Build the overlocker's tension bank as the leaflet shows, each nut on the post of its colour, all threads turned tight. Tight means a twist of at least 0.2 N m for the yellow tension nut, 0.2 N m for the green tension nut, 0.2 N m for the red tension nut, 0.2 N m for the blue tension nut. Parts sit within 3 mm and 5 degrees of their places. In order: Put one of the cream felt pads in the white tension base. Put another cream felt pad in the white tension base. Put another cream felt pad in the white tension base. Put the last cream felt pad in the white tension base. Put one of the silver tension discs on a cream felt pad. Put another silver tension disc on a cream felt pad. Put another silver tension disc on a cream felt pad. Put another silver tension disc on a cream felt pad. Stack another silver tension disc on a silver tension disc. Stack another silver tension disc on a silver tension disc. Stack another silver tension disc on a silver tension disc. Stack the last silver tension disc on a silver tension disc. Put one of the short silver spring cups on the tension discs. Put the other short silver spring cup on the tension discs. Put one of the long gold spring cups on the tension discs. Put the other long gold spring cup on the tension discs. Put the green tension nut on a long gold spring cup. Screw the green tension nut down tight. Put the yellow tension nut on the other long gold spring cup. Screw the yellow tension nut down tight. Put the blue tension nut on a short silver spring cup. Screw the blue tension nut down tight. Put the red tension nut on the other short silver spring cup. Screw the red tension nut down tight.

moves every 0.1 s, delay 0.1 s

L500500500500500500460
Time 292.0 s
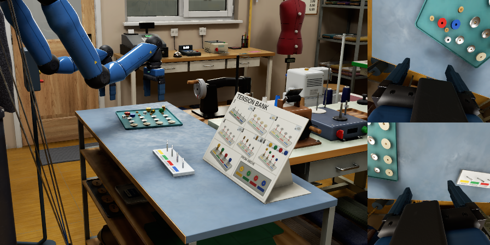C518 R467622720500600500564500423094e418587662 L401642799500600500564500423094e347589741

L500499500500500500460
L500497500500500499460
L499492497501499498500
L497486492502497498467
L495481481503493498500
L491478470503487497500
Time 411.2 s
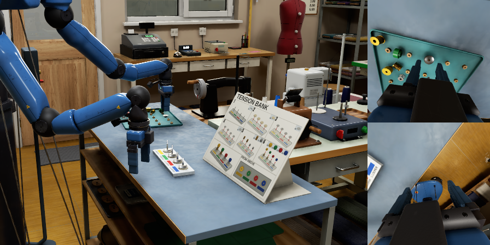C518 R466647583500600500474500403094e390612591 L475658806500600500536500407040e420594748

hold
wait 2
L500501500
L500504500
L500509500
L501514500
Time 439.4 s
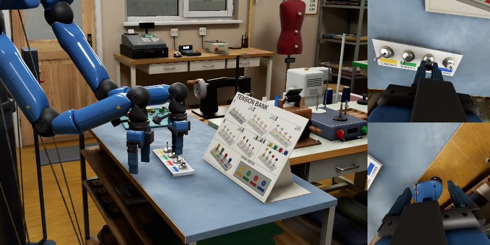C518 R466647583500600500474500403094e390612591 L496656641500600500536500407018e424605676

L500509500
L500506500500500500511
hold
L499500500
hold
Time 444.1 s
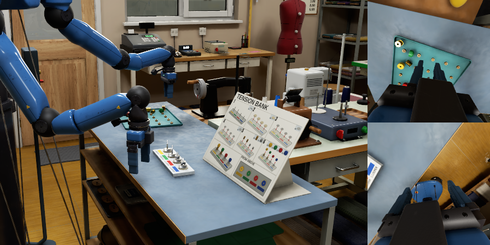C518 R466647583500600500474500403094e390612591 L479643813500600500544500410029e425585754

B491509496
B485515494
B480520492
B475525491
B471529490
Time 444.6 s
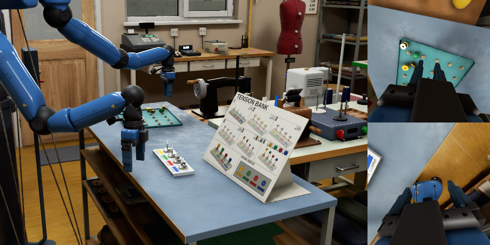C518 R460647589500600500472500404094e385612597 L477643819500600501542500409029e422585760

L499500501 B470531489
B470531488
B470530488
B472528489
B475525490
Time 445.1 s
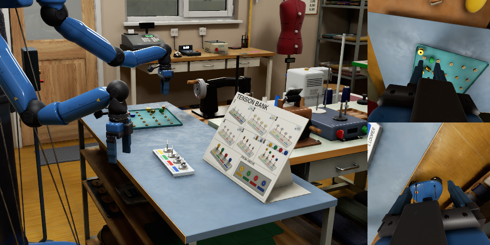C518 R445647605500600500468500405094e371612616 L473643834500600500538500407029e415585777

B479521492
B484516494
B490510497
B496504499
hold
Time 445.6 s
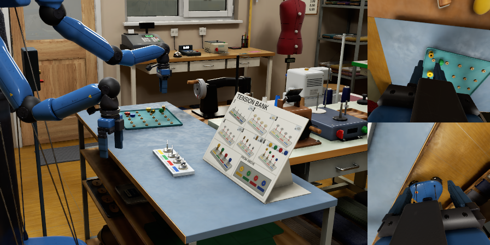C518 R438646614500600500466500406094e363612628 L470643843501600500536500407029e412585788

hold
hold
hold
hold
hold
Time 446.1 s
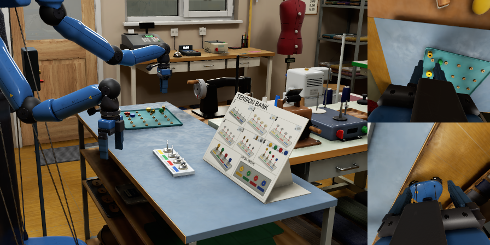C518 R438647613500600500466500406094e363612628 L471643842500600500536500407029e412585788

hold
hold
R500501499 L500500499
R500505500e500505500 L500505500e500505500
R499512500e500513500 L499513500e500513500
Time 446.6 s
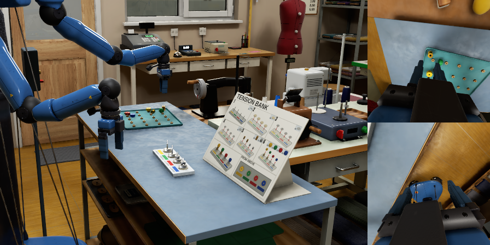C518 R438647613500600500466500406094e363612628 L471643842501600500536500407029e412585788

R500519501e499519500 L500520500e500519500
R500523500e499521500 L500523500e500520500
R500524500e499521500 L500523500e500520500
R500519499e500520500 L500519500e500520500
R500511500e502517500 L500511500e500518500
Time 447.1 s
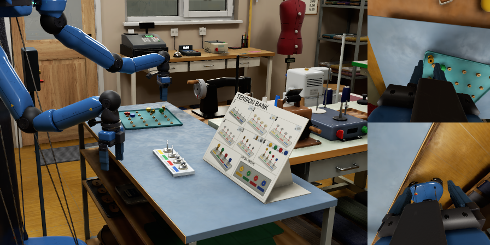C518 R438659613500600500466500406094e363621628 L471655842500600500536500407029e411594788

R500503500
hold
hold
hold
hold
L500502499
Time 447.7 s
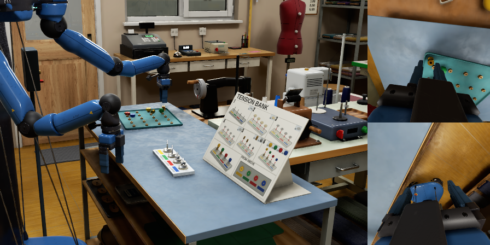C518 R438660613500600500466500406094e363625628 L471657842501600500536500407029e412598788

L500504498500500501500
L499510496
L499514496
L500515497
L500513499
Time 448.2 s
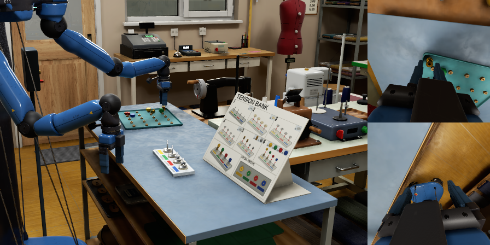C518 R438660613500600500466500406094e363625628 L471661841500600500536500407029e412599787

L500508500
L500504500500500500483
hold
hold
hold
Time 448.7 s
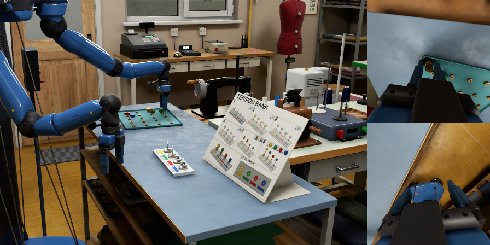C518 R438660613500600500466500406094e363625628 L471665840500600500536500407029e412599787

hold
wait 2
L500498500
L500494500
L500487499
L500481496
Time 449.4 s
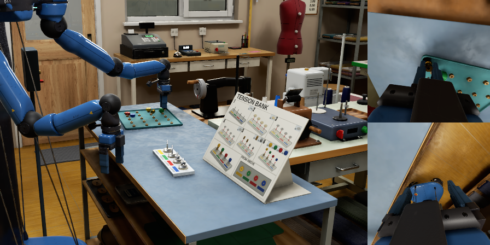C518 R438660613500600500466500406094e363625628 L471664840500600500536500407019e412599787

L501478484
L503478469
L504485454500500499500
L505492444
L506496439501500498500
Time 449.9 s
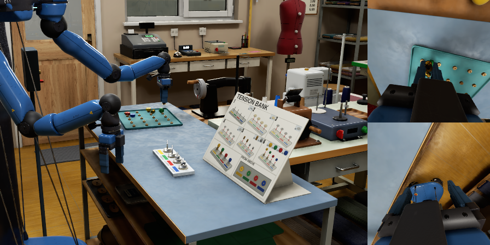C518 R438660613500600500466500406094e363625628 L472654828501600501536501407019e410608779

L506497438501500497500
L506498437501500497500
L507498437501500496500
L507498436500500496500
L507497436499500496500
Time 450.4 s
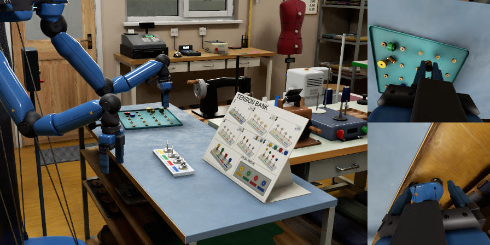C518 R438660613500600500466500406094e363625628 L476652794507600504536501407019e404620760

L507497437499500496500
L507497437499500496500
L506498437498500496500
L506497437498500497500
L506497437497500499500
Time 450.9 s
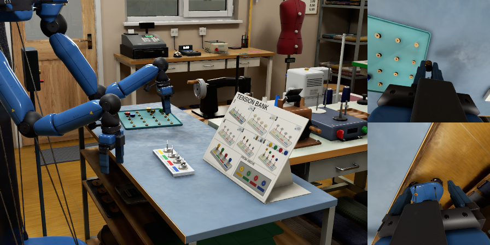C518 R438660613500600500466500406094e363625628 L480650759514599503536498407019e400625745

L506497436497501500500
L506497437497501500500
L506497437497500501500
L505497437498500502500
L505496437498500503500
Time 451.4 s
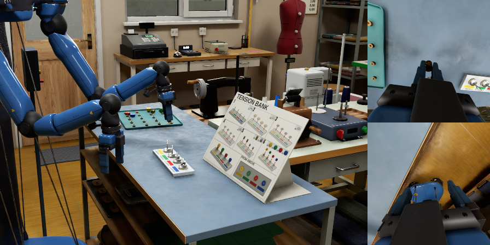C518 R438660613500600500466500406094e363625628 L484649725515599499536494407019e403624733

L505496438499500504500
L505495438499500505500
L504495438500500505500
L504496438500501504500
L504497440500501503500
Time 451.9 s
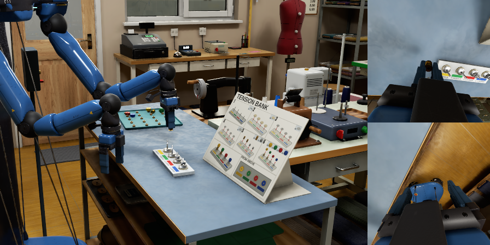C518 R438660613500600500466500406094e363625628 L487647690506600498536496407019e413615717

L504498443501500503500
L504500450501500503500
L504501458500500502500
L503503471500500501500
L502504482
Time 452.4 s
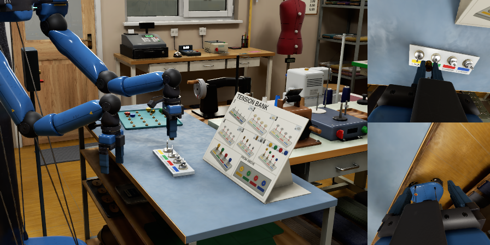C518 R438660613500600500466500406094e363625628 L489647661500600500536500407019e421599700

L501504492
L500503499
hold
hold
hold
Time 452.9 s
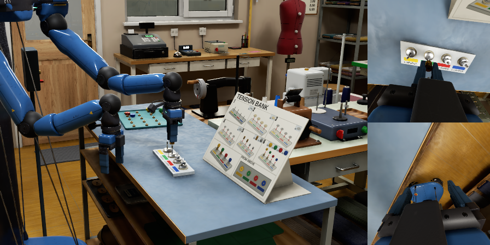C518 R438660613500600500466500406094e363625628 L490648656500600500536500407019e422595697

L500500500
hold
hold
L500499500
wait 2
L500501500
L500502500
L500503500
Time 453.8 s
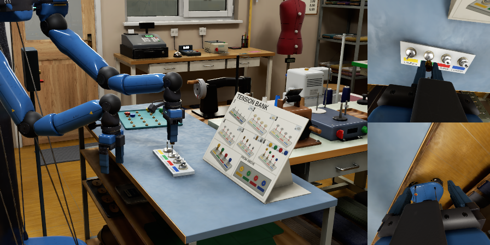C518 R438660613500600500466500406094e363625628 L490649656500600500536500407019e422595697

L500504500
L500504500
L499503500
L499502500
hold
